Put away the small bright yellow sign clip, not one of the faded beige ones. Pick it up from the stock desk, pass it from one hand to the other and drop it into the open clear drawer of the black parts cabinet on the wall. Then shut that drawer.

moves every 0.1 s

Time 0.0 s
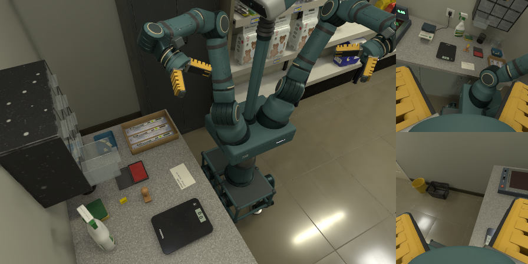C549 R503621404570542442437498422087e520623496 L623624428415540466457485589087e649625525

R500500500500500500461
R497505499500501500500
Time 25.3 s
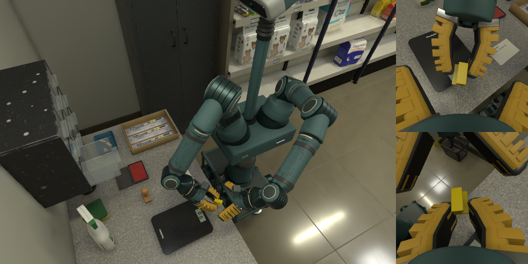C549 R517728364577561480475500403017e523633406 L526723362421557521525500597087e611665417

R477477503500507500500 L520489497
R474474503500512501500 L526488498
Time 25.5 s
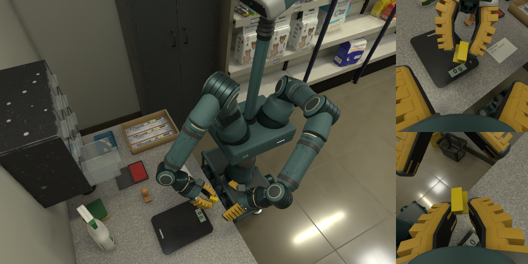C549 R512723365576561477471500404017e520630410 L530720362421557521525500597087e614664417

R473470501500516501500 L532487500
R475470500501519501500e488482541 L534488500
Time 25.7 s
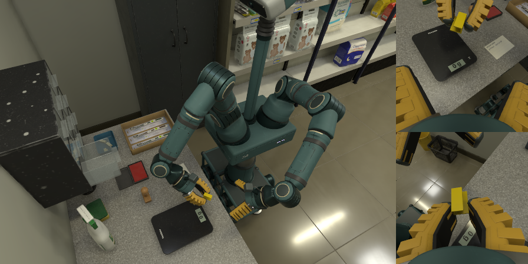C549 R506717365573561469460500408017e517626417 L537718362420557521525500597087e618661419

R476471499501520501500e496484537 L531492502
R478474499501520501500e510488523 L526496503
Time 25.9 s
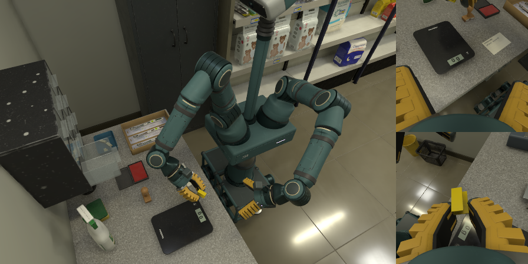C549 R501711365567562459447501415017e516623425 L543716362421557521525500597087e622659420

R479475498501519501500 L522498503
R481476498501519501500 L517499503e515499503
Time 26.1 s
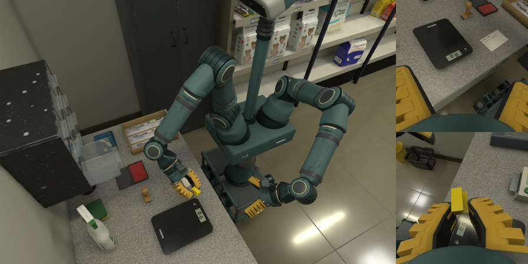C549 R497705365560563451436501423017e521621427 L548715363420557521525500597087e626658421

R480475499500520501500 L514500502e512500502
R481476500500520501500 L508500502
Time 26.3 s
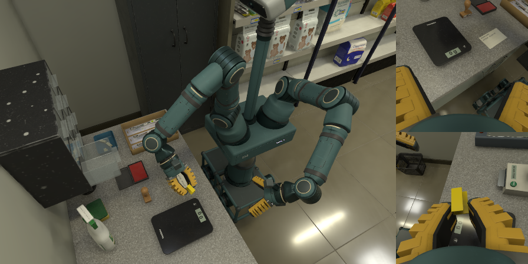C549 R494702365554564445428501430017e528621426 L550715363420557521525500597087e629658422

R480477501501519501500 L503500501
R480479501501519501500
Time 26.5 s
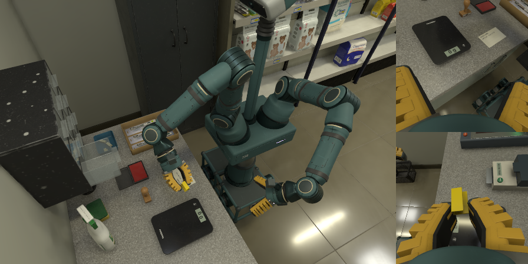C549 R490696365545564438419501441017e535621425 L552715363420557521525500597087e629658422

R480480502501519501500
R481481503501519501500
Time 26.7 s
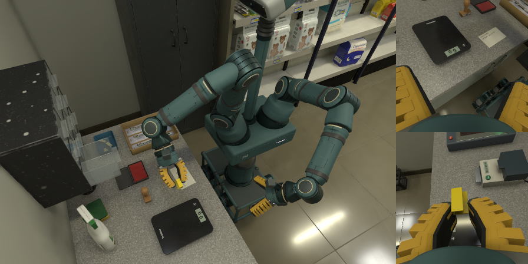C549 R485692366536565433412501453017e540622423 L552715363421557521525500597087e629658422

R481481504501520501500
R480481505501520500500
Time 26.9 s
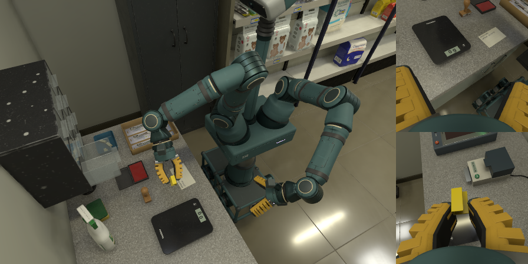C549 R480687367523566429405500470017e545623422 L552715363421557521525500597087e629658422

R480482506501519500500
R479483506501519501500
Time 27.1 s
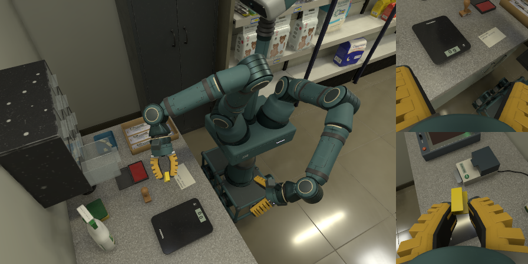C549 R476683368513567427401501483017e548624421 L552715363421557521525500597087e629658422

R480483507502519501500
R480483508502519500500
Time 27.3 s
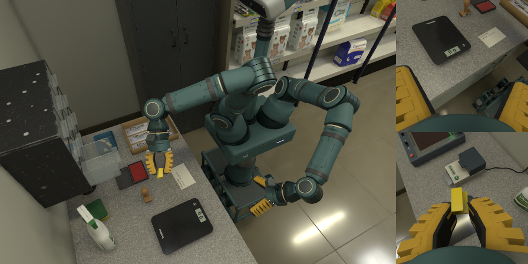C549 R472679369503568426400500497017e551626419 L552715363421557521525500597087e629658422

R479484509501520500500
R479485509501520500500
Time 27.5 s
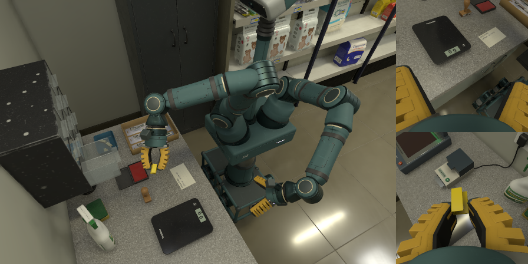C549 R467676371492568427401501511017e554628417 L552715363421557521525500597087e629658422

R478485509501519500500
R477485510502519500500
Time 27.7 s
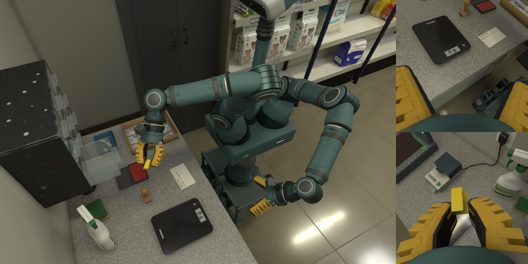C549 R463673373483569430403501525017e555629414 L552715363421557521525500597087e629658422

R476486511502520500500
R475487511501520500500
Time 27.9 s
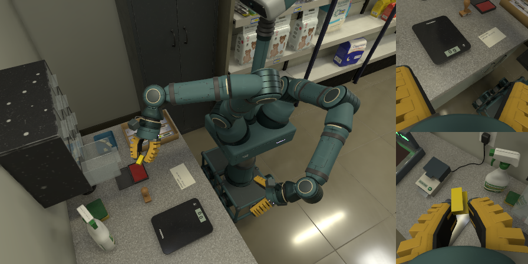C549 R458670376473570434408500538017e555631412 L552715363421557521525500597087e629658422

R473489511501520500500
R471491511501519499500
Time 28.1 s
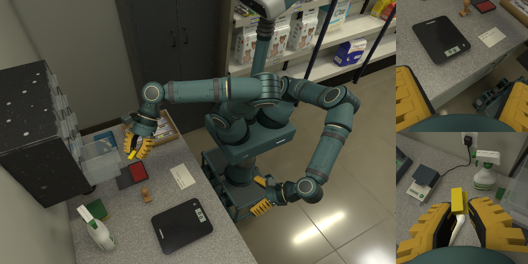C549 R454668377466570438412500548017e554633409 L552715363421557521525500597087e629658422

R469493511501519499500 L500500500
R467496512501519499500
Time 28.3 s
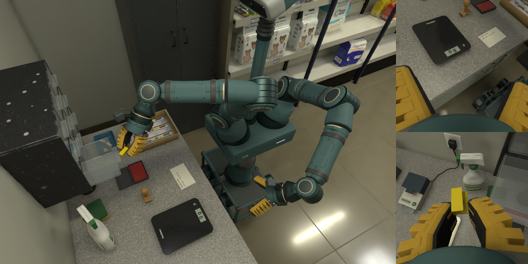C549 R446666380457571445422501562017e551634406 L552715363421557521525500597087e629658422

R465498512501520500500
R465501510501518500500
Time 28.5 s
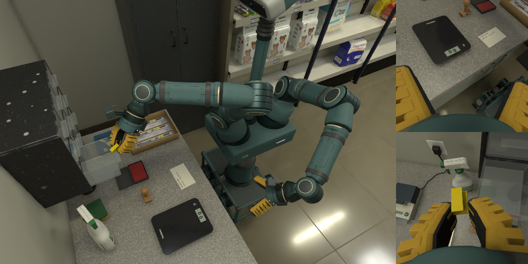C549 R439665383450572452431501573017e547636403 L552715363421557521525500597087e629658422

R465503510501517500500
R468505509501513499500
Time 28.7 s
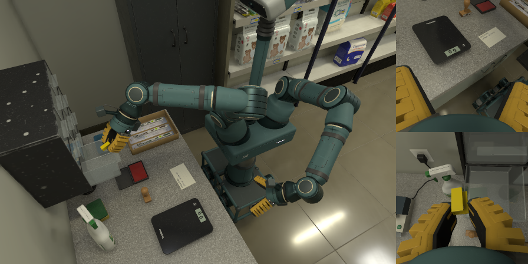C549 R431666385445573459441500581017e542637400 L552715363421557521525500597087e629658422

R472507507501508500500
R477506506500504500500
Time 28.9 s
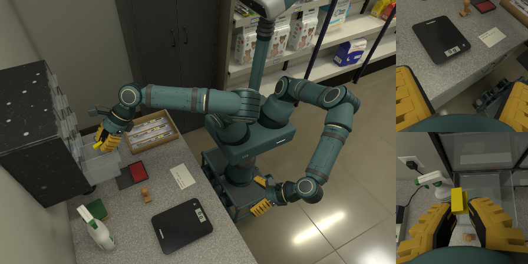C549 R427667386443573463446501584017e537638399 L552715363421557521525500597087e629658422

R483505505
R490503503
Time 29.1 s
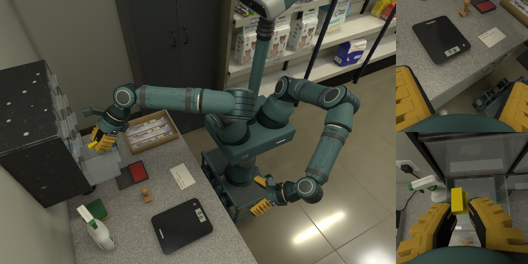C549 R421668388442573464447501585017e534637399 L552715363421557521525500597087e629658422

R496502501
hold
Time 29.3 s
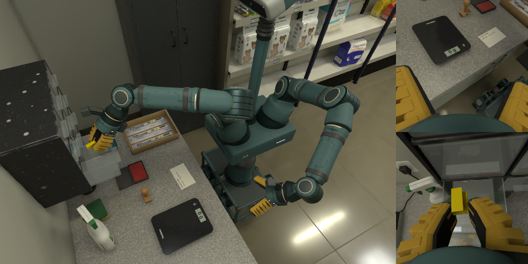C549 R420669388442573464447501585017e533637399 L552715363421557521525500597087e629658422

hold
hold
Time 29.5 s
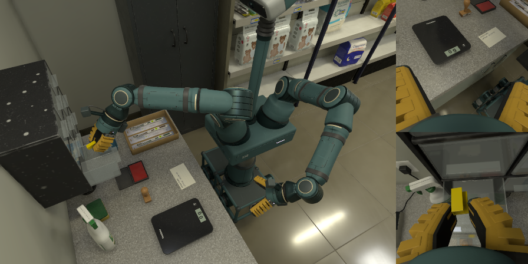C549 R420669388442573464447500585017e533637399 L552715363421557521525500597087e629658422

R497506501501500499500
R494514502
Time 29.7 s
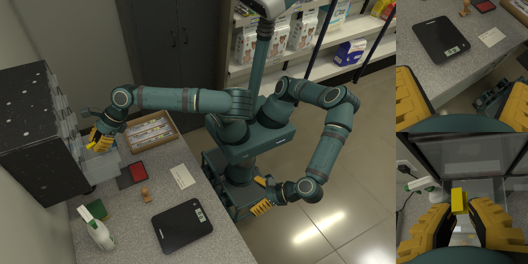C549 R419670388443574464447500585017e532637399 L552715363421557521525500597087e629658422

R491521502501500498500
R490524503502501498500
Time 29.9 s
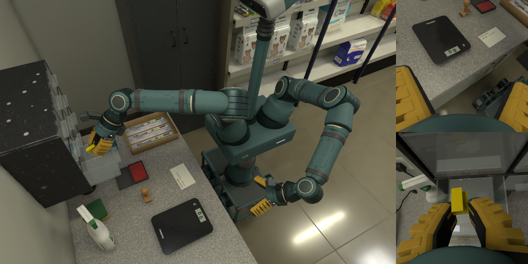C549 R417675389444575465447500585017e530637400 L552715363421557521525500597087e629658422

R491524503502501498500
R493522502502500498500
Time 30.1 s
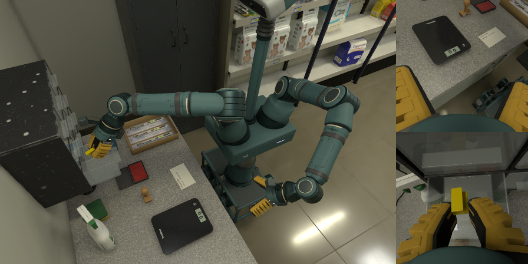C549 R416680389445576466448500585017e527638399 L552715363421557521525500597087e629658422

R495519501
R496516501e495503497
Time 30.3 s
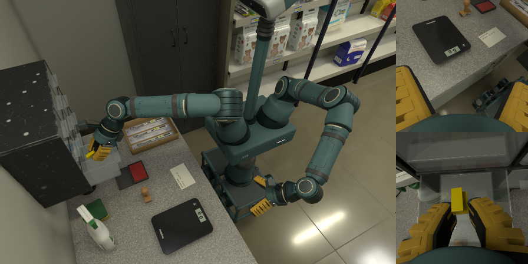C549 R415683389445577467448500585017e525638399 L552715363421557521525500597087e629658422

R498513500
R499510499
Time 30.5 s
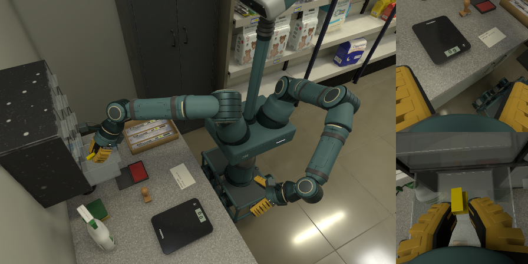C549 R414686389445577467448500585017e525639399 L552715363421557521525500597087e629658422

hold
R500501501
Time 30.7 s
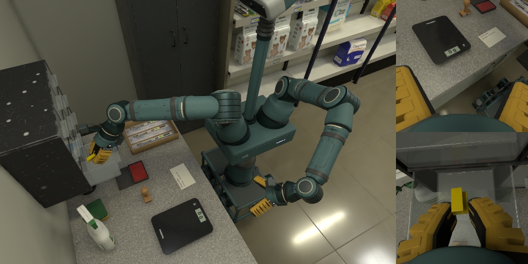C549 R414687389445577467448500585017e524639398 L552715363421557521525500597087e629658422

R500500501
hold
R500500500500500500514
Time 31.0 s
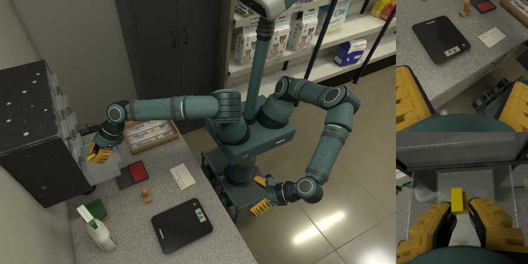C549 R414687389445577467448500585017e524639399 L552715363421557521525500597087e629658422

R500500500
hold
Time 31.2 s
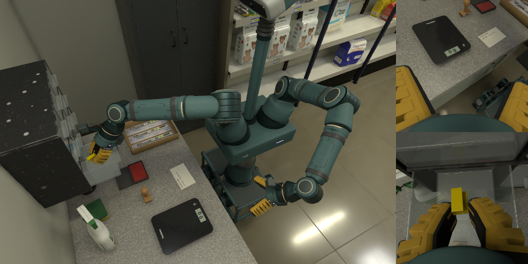C549 R414687389445577467448500585022e524639399 L552715363421557521525500597087e629658422

hold
hold
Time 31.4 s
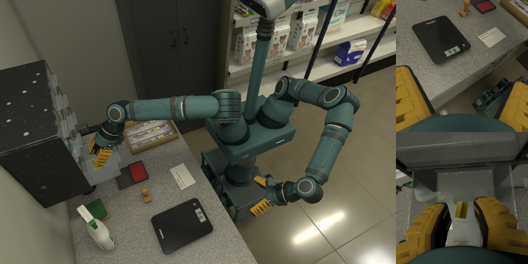C549 R414687389445577467448500585032e524639399 L552715363421557521525500597087e629658422

hold
hold
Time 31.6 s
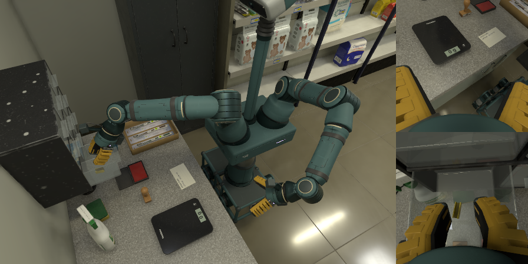C549 R414687389445577467448500585032e524639399 L552715363421557521525500597087e629658422

R502492500
R504484502
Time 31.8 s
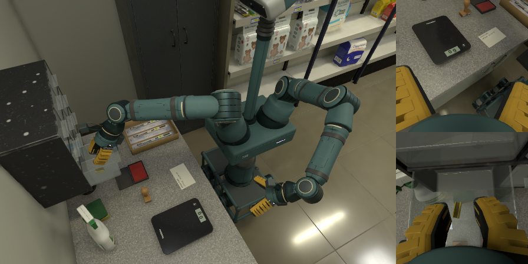C549 R414687389445577467448500585032e525639399 L552715363421557521525500597087e629658422

R509477504499500501500
R513474506498500503500
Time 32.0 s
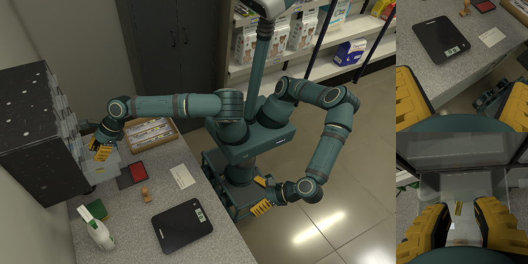C549 R416682390445576466448500585032e527638399 L552715363421557521525500597087e629658422

R521476510496500506500
R529481514494500509500
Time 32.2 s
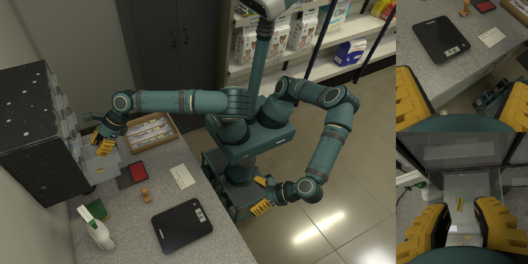C549 R420676392442573465448500585032e532637400 L552715363421557521525500597087e629658422

R534491516493500511500e544500503
R535502516493500512500
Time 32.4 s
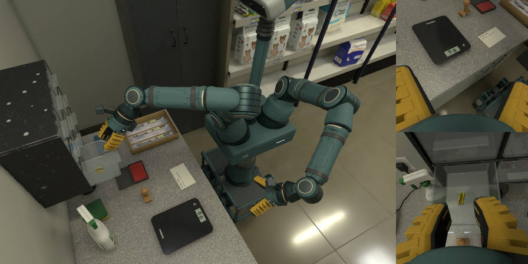C549 R427674395436566461448500585032e541636401 L552715363421557521525500597087e629658422

R529518513493500511500
R520529510494500510500
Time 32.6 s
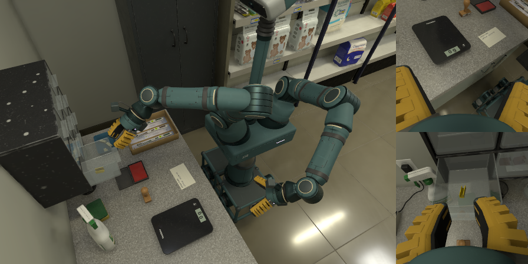C549 R433675398432560458448500585032e549637402 L552715363421557521525500597087e629658422

R506533505496501506500
R496531499
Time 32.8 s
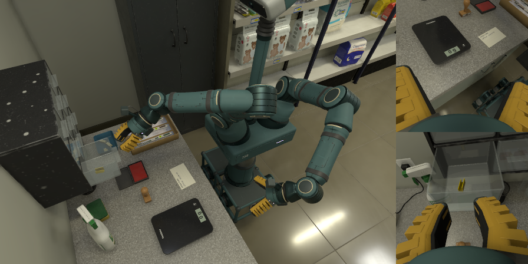C549 R436682400428554456448500585032e551637402 L552715363421557521525500597087e629658422

R488520494500500501500
R484507492
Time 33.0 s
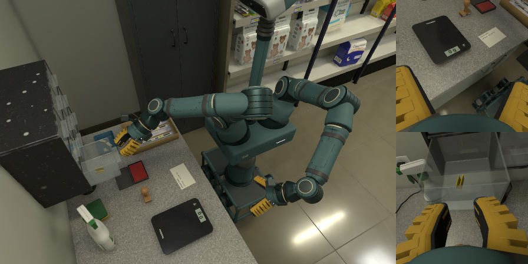C549 R433688398427553456448500585032e547638401 L552715363421557521525500597087e629658422

R483500492500500500500
R483500492
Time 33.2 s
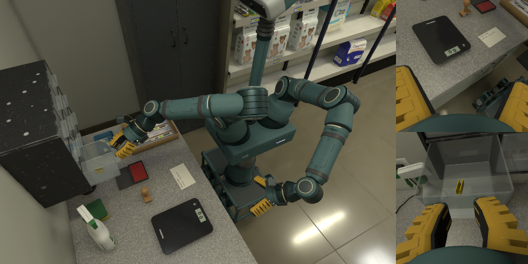C549 R430688397427553456448500585032e544637400 L552715363421557521525500597087e629658422

R478500489
R472500486e474499498
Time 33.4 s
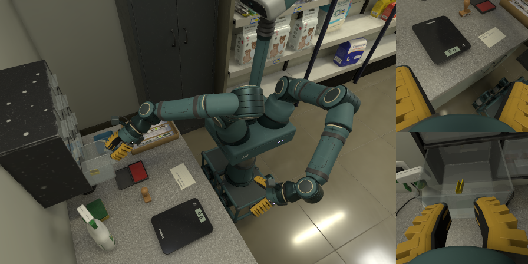C549 R425688395427553456448500586032e540637401 L552715363421557521525500597087e629658422

R470500486e472500499
R469500486e472500500
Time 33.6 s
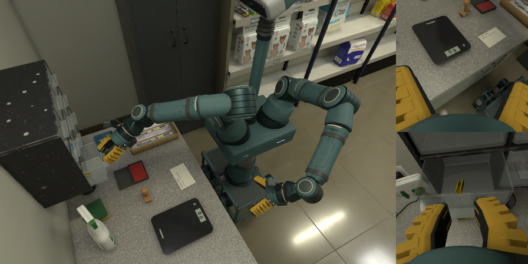C549 R419689392428553456448500585032e534636400 L552715363421557521525500597087e629658422

R473500487
R477499489
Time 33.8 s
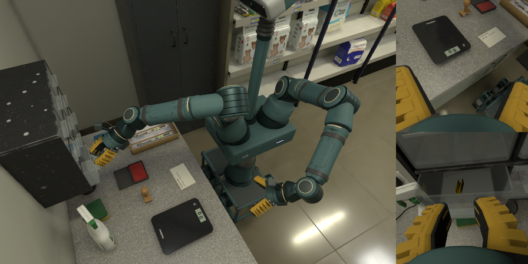C549 R413689389428553456448500585032e528636401 L552715363421557521525500597087e629658422

R483499492
R486499494
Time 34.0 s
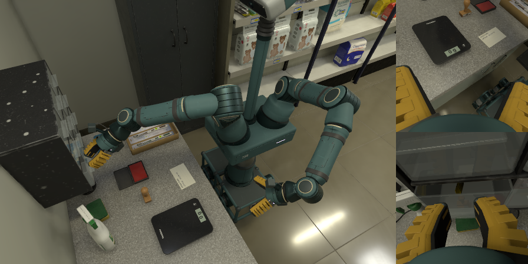C549 R409688387428553456448500585032e525636401 L552715363421557521525500597087e629658422

R491500495
R494500496
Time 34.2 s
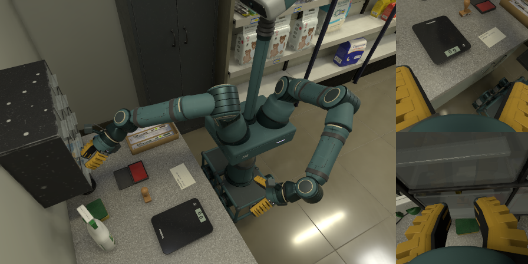C549 R407688386428553456448500585032e523637401 L552715363421557521525500597087e629658422

R496500498
R496500499
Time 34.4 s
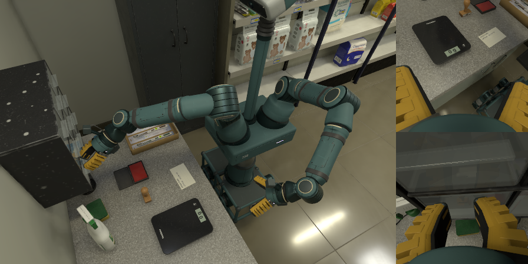C549 R406689385428553456448500586032e522637401 L552715363421557521525500597087e629658422

hold
hold
